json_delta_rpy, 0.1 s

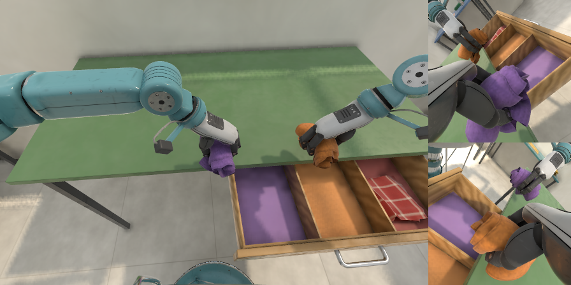R 437 -267 882, 1 -4 -100, -6 100 -4, 22, tips 15 28 125, 21 64 125, 4 66 125. L 418 -11 883, 0 4 -100, -8 100 4, 23, tips 15 -27 124, 21 -65 125, 4 -65 125. Base. Head 0 54. Camera 167 0 1288, 58 0 -81, 0 -100 0

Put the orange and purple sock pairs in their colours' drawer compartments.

{"right": {"position": {"x": -7.2, "y": -13.9, "z": -2.5}, "rotation": {"roll": -0.2, "pitch": -0.1, "yaw": 0.2}, "grip": 0.20}, "left": {"position": {"x": -6.9, "y": -21.5, "z": -2.7}, "grip": 0.22}}
